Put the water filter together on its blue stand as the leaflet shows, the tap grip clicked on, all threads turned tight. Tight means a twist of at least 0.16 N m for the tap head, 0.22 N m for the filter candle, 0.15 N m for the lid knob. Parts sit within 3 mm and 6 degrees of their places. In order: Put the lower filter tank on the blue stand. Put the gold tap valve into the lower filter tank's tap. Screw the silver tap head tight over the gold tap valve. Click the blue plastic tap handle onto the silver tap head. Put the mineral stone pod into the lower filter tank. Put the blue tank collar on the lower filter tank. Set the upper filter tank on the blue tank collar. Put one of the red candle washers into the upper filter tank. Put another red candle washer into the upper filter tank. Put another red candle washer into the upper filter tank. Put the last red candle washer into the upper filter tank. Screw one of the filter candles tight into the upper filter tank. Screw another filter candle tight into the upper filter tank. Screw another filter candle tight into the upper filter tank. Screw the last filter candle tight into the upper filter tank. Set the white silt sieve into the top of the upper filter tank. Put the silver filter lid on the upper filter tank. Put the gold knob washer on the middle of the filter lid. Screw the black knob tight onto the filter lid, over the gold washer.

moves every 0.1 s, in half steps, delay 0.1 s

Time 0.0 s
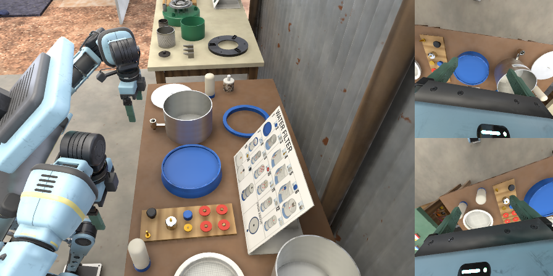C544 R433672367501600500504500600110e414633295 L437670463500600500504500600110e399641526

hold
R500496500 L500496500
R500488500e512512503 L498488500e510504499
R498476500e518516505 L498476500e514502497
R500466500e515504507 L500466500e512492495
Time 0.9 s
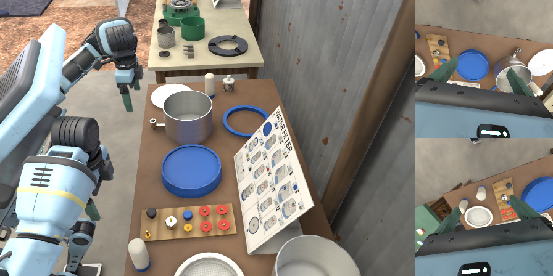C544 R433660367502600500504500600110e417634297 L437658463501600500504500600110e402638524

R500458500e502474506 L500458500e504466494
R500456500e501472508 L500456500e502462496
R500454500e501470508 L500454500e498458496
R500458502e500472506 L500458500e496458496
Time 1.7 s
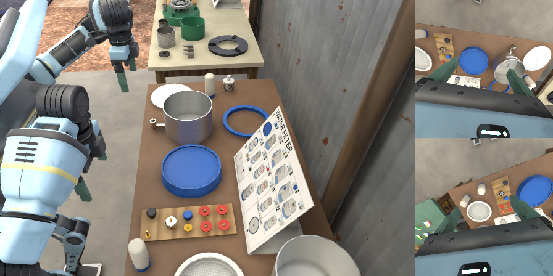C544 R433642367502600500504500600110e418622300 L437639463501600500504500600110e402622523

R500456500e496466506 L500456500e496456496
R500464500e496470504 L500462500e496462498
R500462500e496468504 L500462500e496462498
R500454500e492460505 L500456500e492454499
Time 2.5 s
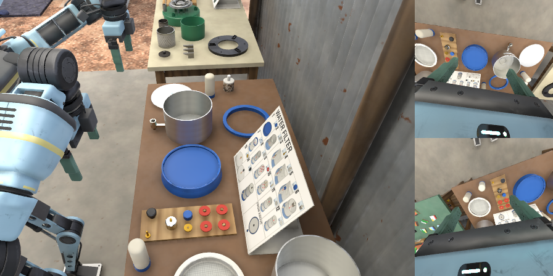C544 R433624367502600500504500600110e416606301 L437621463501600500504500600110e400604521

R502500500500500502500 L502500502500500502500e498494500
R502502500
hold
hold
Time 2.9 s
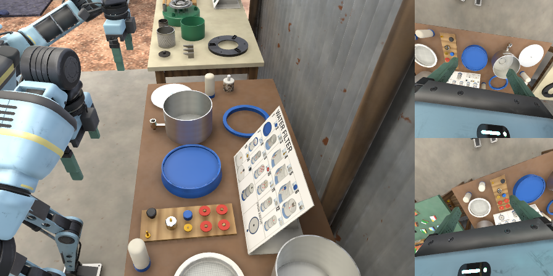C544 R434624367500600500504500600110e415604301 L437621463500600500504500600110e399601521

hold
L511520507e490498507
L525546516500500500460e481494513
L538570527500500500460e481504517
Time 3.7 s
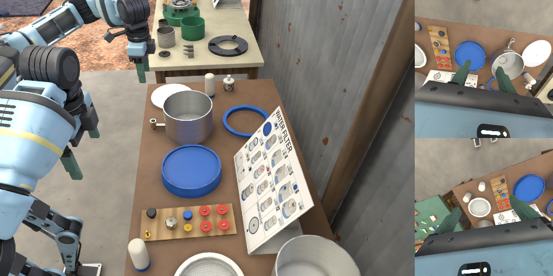C544 R434624367501600500504500600110e415604301 L447641470500600500505500600057e396605525

L555602538
L555602538
L555602538
L553600538
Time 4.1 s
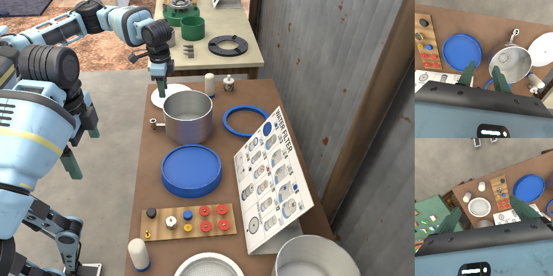C544 R434624367501600500504500600110e415604301 L461666480499600500504500600040e398614525

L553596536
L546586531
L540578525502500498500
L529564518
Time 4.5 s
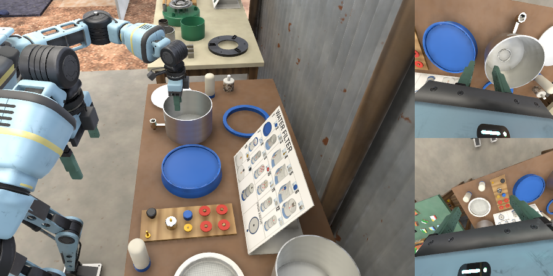C544 R434624367501600500504500600110e415604301 L470685487499600500505500600040e402623522

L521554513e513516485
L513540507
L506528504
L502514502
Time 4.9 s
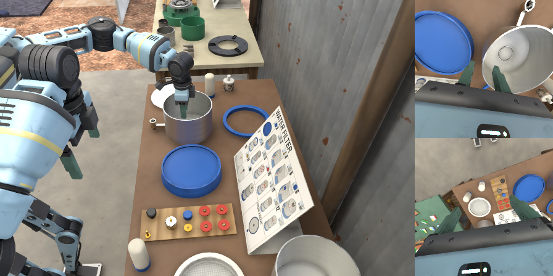C544 R434624367501600500504500600110e415604301 L475698490500600501504499600040e405627519

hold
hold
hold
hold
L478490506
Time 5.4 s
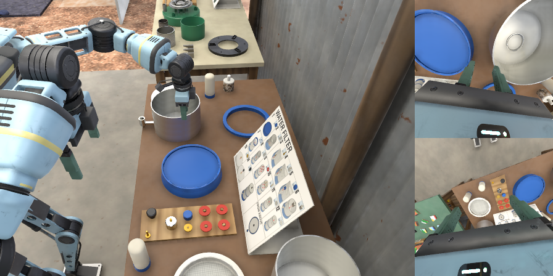C544 R434624367501600500504500600110e415604301 L476699490500600500504500600040e405628518

L457482513
L447486518
L449498518
L463510513
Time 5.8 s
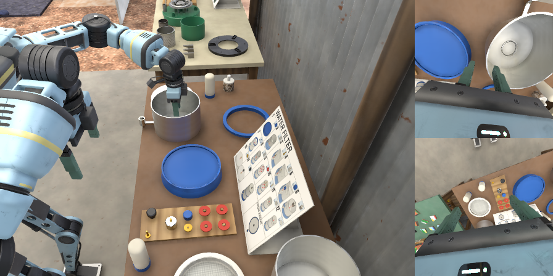C544 R433623367501600500504500600110e415604301 L467697493500600501504499600040e399627524

L478516506
L490512503
hold
L500500500
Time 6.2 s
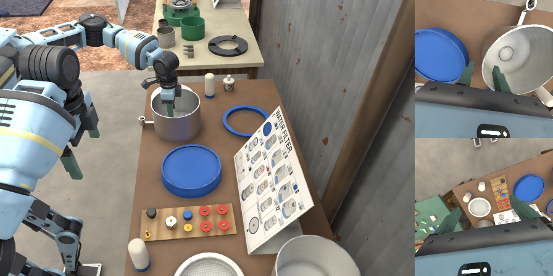C544 R434624367501600500504500600110e415604301 L462699494500600501504499600040e394627528

hold
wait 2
L502518500
L504538500498500500500
L502552500
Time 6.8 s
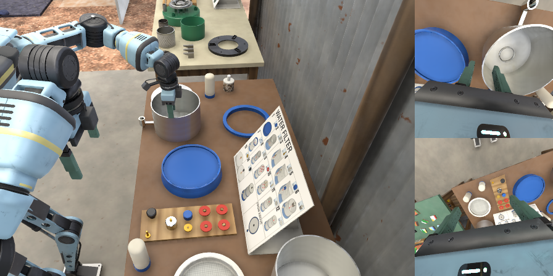C544 R433623367501600500504500600110e415604301 L463702494500600500504500600040e395628528

L502558500e509516489
L500556500
L500546500
L500538500
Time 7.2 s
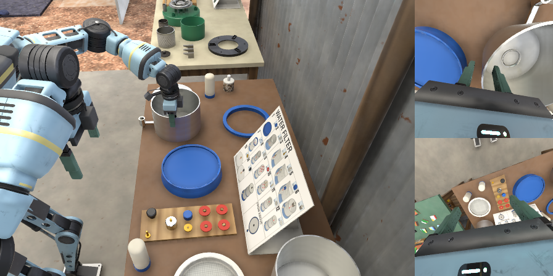C544 R434623367501600500504500600110e414603301 L463712494500600500504500600040e396632525

L502524500
L500512500
hold
hold
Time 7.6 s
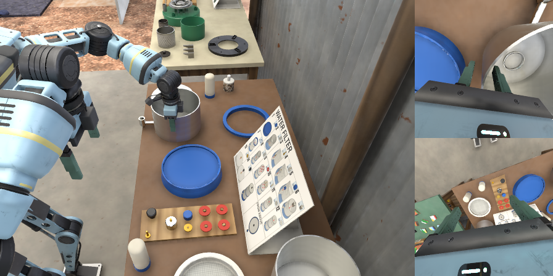C544 R434624367501600500504500600110e414603301 L463718494500600499504501600040e397635524

L500498500500500500460
hold
hold
hold
hold
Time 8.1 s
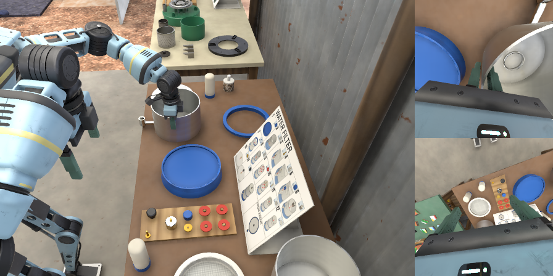C544 R434623367501600500504500600110e414603301 L463718494500600500504500600016e397634524

hold
hold
hold
L500478500
L502452496
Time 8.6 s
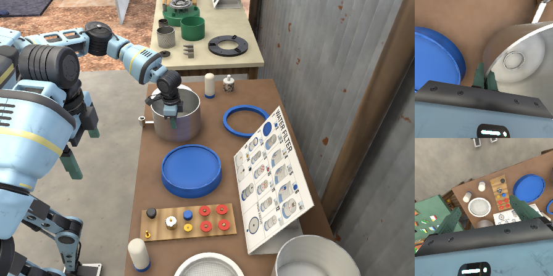C544 R434624367501600500504500600110e414603301 L463718494500600499505501600004e397634524

L507424485
L512410465
L522420436504498500500e533470478
L532444412e551478458
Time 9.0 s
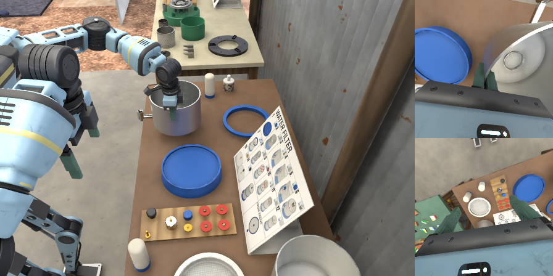C544 R433623368501600500504500600110e414603301 L465702489500600498504502600004e397630525

L535468399504500500500e560490444
L537482395504500500500e561498434
L537488395504498498500e561500426
L537488393506498498500e558500418
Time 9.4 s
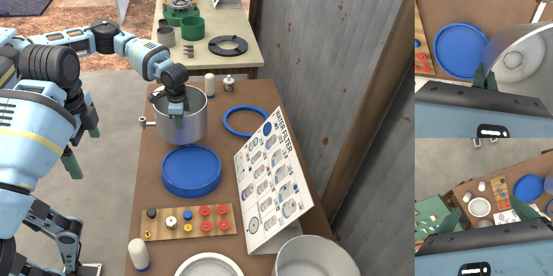C544 R434623367501600500504500600110e415604301 L471697470500600498502502600004e409628514

L535488399506498500500e552498414
L533490403e546500415
L530492414504498500500e537500421
L525494426e531500426
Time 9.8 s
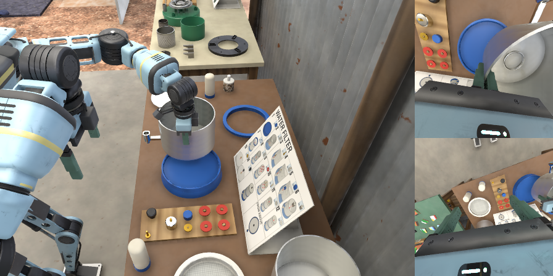C544 R434623367501600500504500600110e414603301 L479695447500600499501501600004e420628497

L520496440e522498436
L515502453504500500500e516502447
L510506467e511504459
L509504479e506502470
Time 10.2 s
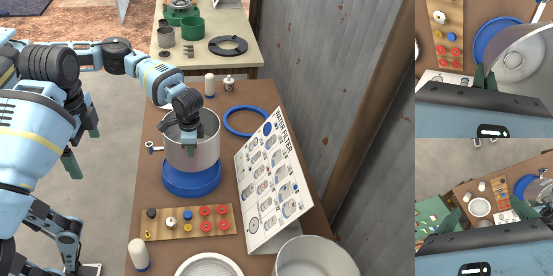C544 R434624367501600500504500600110e415604301 L484696432500600499500501600004e425629483

L505500492e503498482
L500498498506500500500e501496492
Le502496494
hold
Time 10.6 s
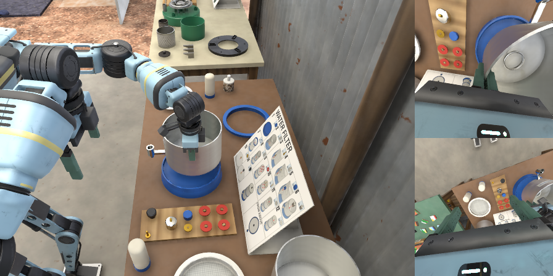C544 R434624367501600500504500600110e415604301 L484697430500600499500501600004e425630480

hold
L498498502506498502500
hold
hold
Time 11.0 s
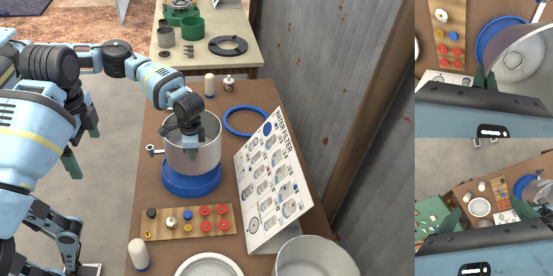C544 R434624367501600500504500600110e415604301 L484697430500600500499500600004e425630479

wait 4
L498494502
hold
hold
L500496500
L497502492
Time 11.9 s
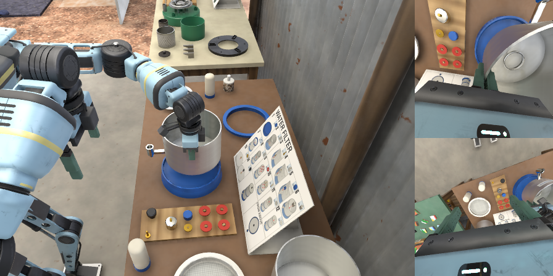C544 R434623367501600500504500600110e415603301 L484696430500600500499500600004e425630480

L490514477
L486524471
L488528477
L493526486
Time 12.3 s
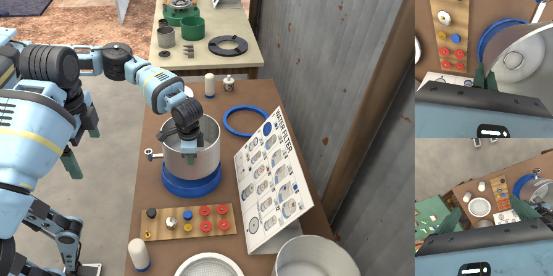C544 R434624367501600500504500600110e415604301 L483699427500600500499500600004e426631477

L498520494
L498516500
L498516502
L500512502
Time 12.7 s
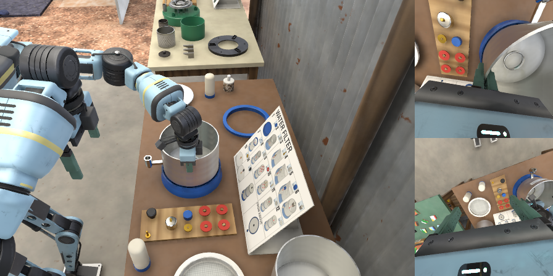C544 R434624367501600500504500600110e415603301 L482705424500600500499500600004e426635475

L500506502
L498502500
L498498500
hold
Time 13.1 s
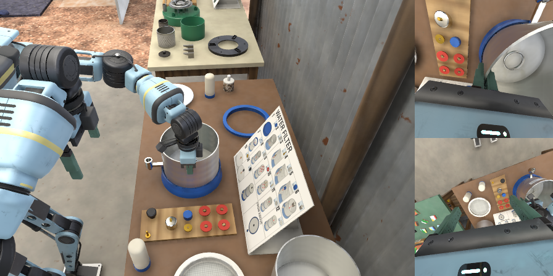C544 R434624367501600500504500600110e415603301 L482708424500600500499500600004e425636475

hold
L500500502500502500522
hold
L498502500502500502500
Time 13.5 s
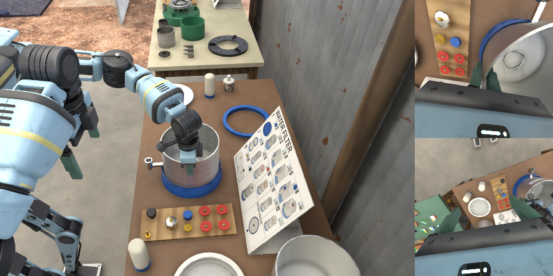C544 R434623367501600500504500600110e415603301 L482708424500600499499501600019e425636475

hold
hold
hold
hold
L498476500e502480506
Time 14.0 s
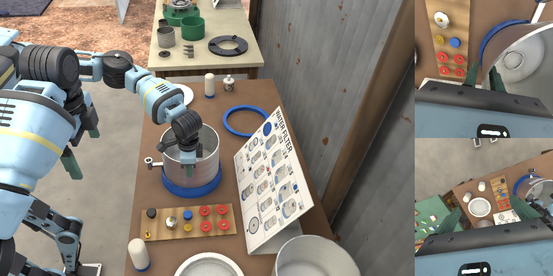C544 R434624367501600500504500600110e415604301 L482708424500600500499500600026e425636474

L500452500
L500432500
L498426500
L500432500
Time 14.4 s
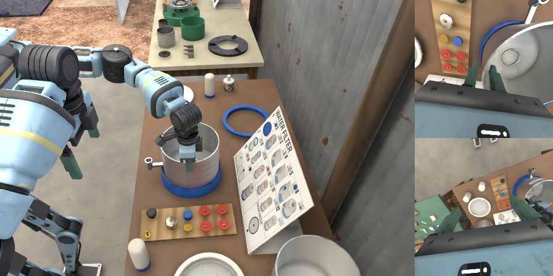C544 R434624367501600500504500600110e414603301 L482699424500600500499500600026e426631476

L500452500500500500500
L500474500
hold
hold
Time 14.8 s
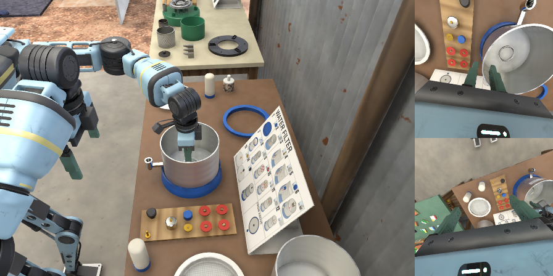C544 R434624367501600500504500600110e414603301 L482688424500600500499500600026e426626478

hold
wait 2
L502502498
hold
hold
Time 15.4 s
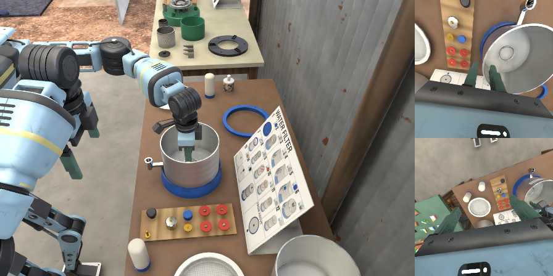C544 R434623367501600500504500600110e414603301 L482688424500600500499500600026e426626477

hold
B501501500
B503505501
B507511503
B510517505
